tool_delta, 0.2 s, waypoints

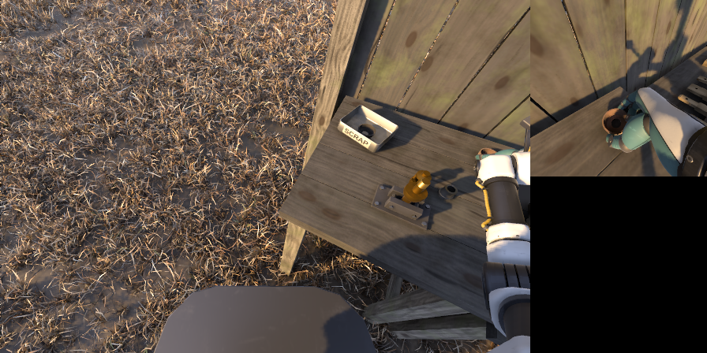R 676 559 452, -7 77 64, 99 0 10, 32, tips 15 15 124, 15 81 126, 7 44 74, -10 40 66, -22 39 59. Base. Camera 577, 0 83 56, 100 0 0

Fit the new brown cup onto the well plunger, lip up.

R500500500500500500482t501514498i501487499m500500497r500500497l501500498 B500500500
